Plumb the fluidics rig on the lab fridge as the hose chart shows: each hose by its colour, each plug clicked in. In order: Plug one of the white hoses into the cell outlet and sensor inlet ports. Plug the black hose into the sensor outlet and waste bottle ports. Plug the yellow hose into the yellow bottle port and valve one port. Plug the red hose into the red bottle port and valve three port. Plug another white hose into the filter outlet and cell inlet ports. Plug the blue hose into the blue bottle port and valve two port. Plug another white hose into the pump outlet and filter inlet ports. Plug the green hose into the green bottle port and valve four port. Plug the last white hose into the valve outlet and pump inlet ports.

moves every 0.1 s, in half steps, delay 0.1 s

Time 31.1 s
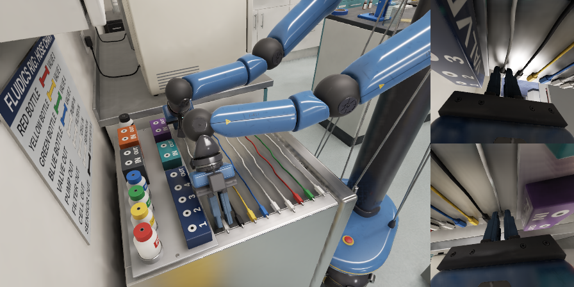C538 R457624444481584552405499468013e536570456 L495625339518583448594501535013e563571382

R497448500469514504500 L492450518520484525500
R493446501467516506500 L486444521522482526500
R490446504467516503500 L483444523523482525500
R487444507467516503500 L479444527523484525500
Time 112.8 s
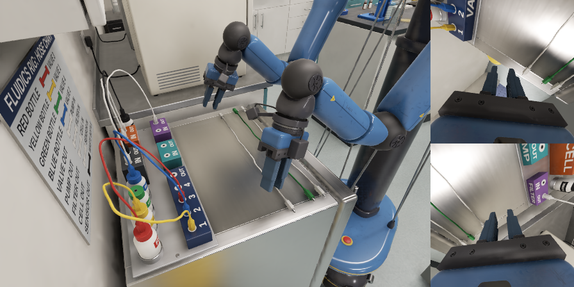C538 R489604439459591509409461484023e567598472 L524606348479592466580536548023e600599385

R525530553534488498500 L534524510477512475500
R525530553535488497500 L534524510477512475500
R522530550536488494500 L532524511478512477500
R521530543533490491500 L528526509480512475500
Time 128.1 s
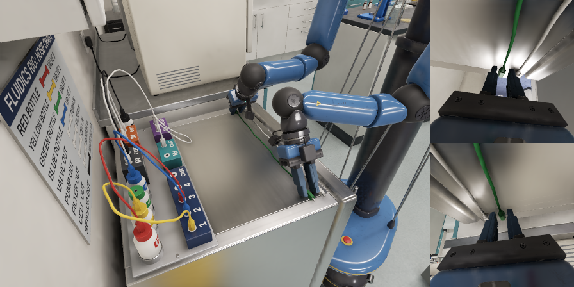C538 R510625465480582554406500465023e584585482 L550626359520582446594500534023e617585394

hold
hold
hold
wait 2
R501488499492504500500 L499488501505496509500
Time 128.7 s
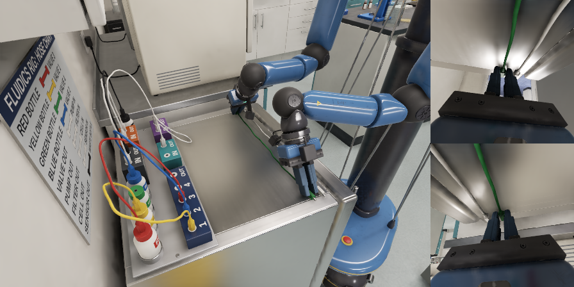C538 R510625464480582554406500465013e584585482 L550626359520582446594500534013e618585394

R500472494482508501500 L496472504512490516500
R493460484473512503500 L486460502515484522500
R487456474470512503500 L473454498518482525500
R477454464469510505500 L458450493518482525500
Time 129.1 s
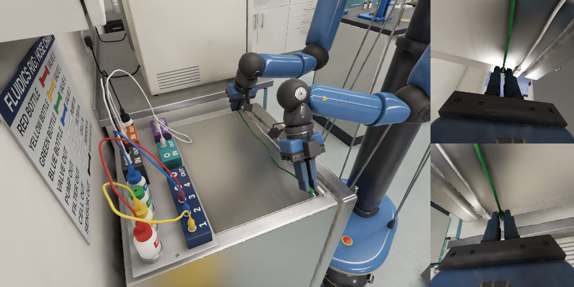C538 R509620463482588544404495471013e583585483 L548620359514588454591507541013e618585393

R469452452467510509500 L445450491518482525500
R462452445466512507500 L434450488519482526500
R460452442467512506500 L431448485519482526500
R458452441467512503500 L428448485519482526500
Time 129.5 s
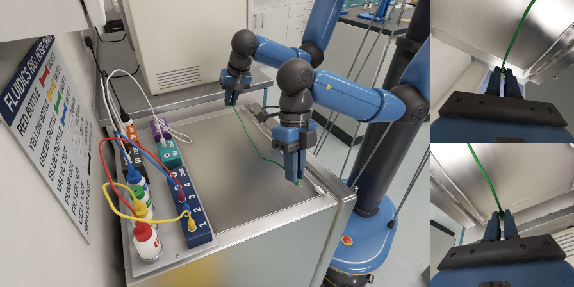C538 R503610453480595522403484482013e577583480 L536609357501595468582518555013e609583389

R458452441469514502500 L428448485517482527500
R460454439470514498500 L428448485516482526500
R460454436472512496500 L428450488519482526500
R461456435470512498500 L430452489519482526500
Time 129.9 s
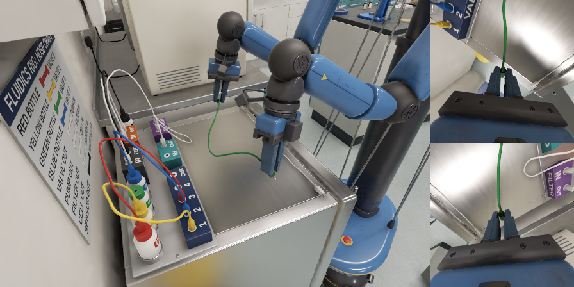C538 R494599439481598501402481496013e566578475 L520598354486597480568524569013e597578384

R463460434470514500500 L430456489517482527500
R464464429469514502500 L428460490517482527500
R467466427467512503500 L430464492517482527500
R467468427467512503500 L430466492519482526500
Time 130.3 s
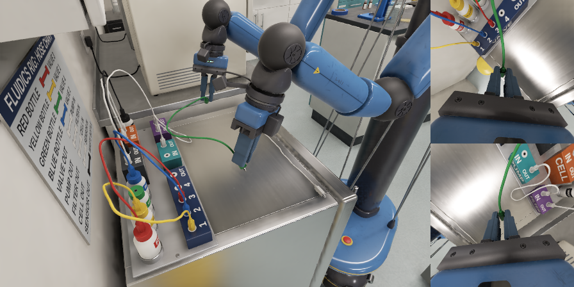C538 R485590424480596481402482511013e557572470 L504588351468594491553526581013e589572379

R467468427469514505500 L428466493519482526500
R468472431469514505500 L425468493517482527500
R471478440467512503500 L421472494517482527500
R475486455467512503500 L412478497517482527500
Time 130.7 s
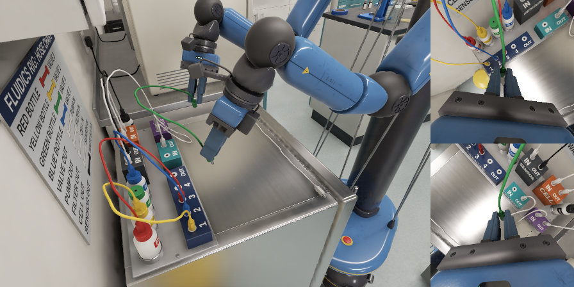C538 R478584408475589461404484525013e553569467 L488581350451587498536522591013e583567375

R478496471469514505500 L405486498517482527500
R482506487470514503500 L400492501517482527500
R486512497470512503500 L400498501516482526500
R487516501470512503500 L405508501515482525500
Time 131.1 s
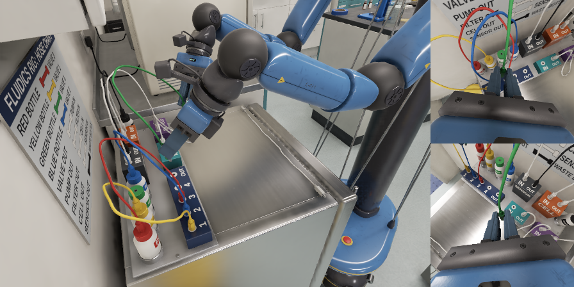C538 R472582400469577444408490538013e554570469 L467577349435576502519514597013e576560373

R489514500473512503500 L416520501515484525500
R492510497480508502500 L443532501511488520500
R493508496486506502500 L472540502508492514500
R496506493489504502500 L490548501507494510500
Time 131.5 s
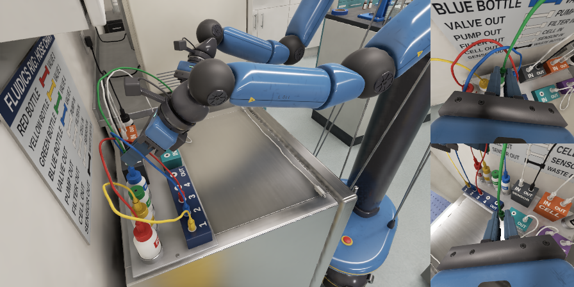C538 R469585400462563432412497547013e559575475 L448582349422563501505504600013e570553373

R497506491490504501500 L500552500504494507500
R497504494493504501500 L503546500503496506500
R497502494496502501500 L501534501503496506500
R499502496497500500500 L500520500
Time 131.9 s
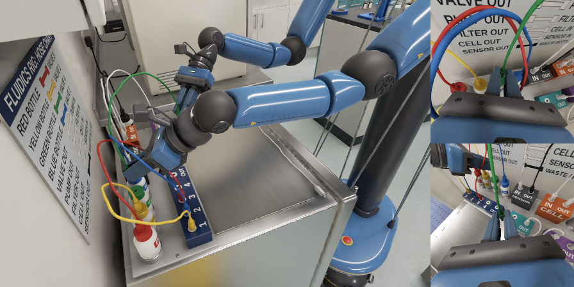C538 R469587398460558430413499549013e561575475 L447592349419559500501500600013e571555373

R500500500
L501502501
hold
hold
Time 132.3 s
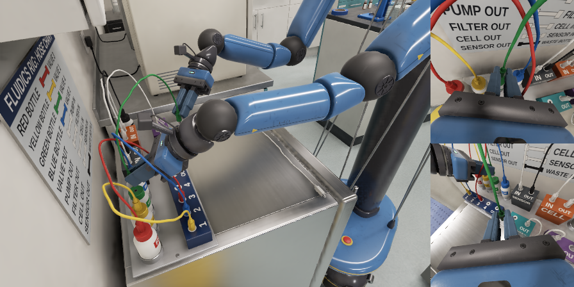C538 R468587398460557429413500549013e560575475 L447594349418557500500500600013e571556373

L500498500
hold
hold
L500504500497502500500
L501512499494504500500
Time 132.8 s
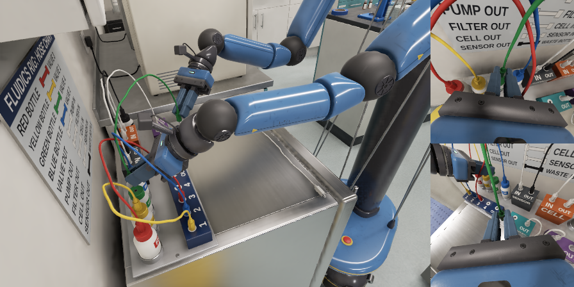C538 R468587398460557429413500549013e560575475 L447594349418557500500500600013e571556373

L501516499496504501500
L501518499496502501500
L500518500
R501500499 L501518501
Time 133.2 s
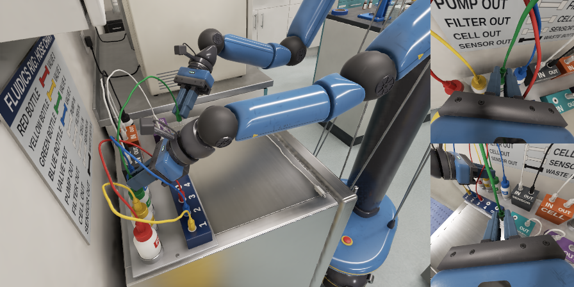C538 R468587398460558429413500549013e560575475 L447598349418557500502504600013e571555373

R508510479 L501518501
R516526452 L500524500
R519538430 L500526500500502497500
R519544417 L500530500
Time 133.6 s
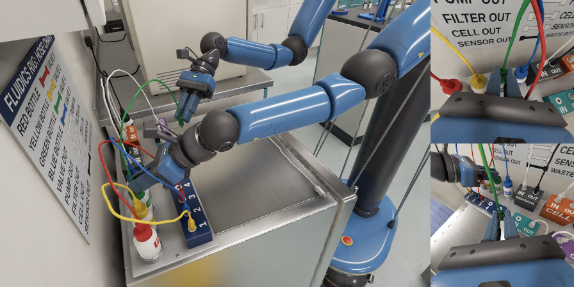C538 R471590391460557429413500549013e562575472 L447600349417555499502505600013e571555373

R509544410
R495542409
R476538413
R466536420500502500500
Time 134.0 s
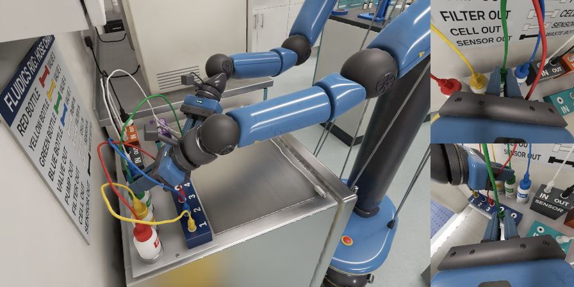C538 R472600371460557429413500549013e557568461 L447601349417555500503504600013e570554373

R472532447
R484530477
R492522494
hold
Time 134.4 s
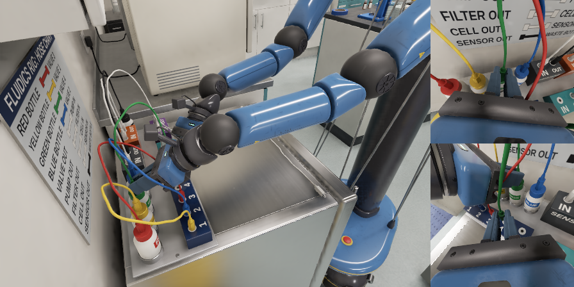C538 R468606362459557429413500550013e552562455 L447601349417555500503504600013e570554373

R496504498
R496504498
hold
hold
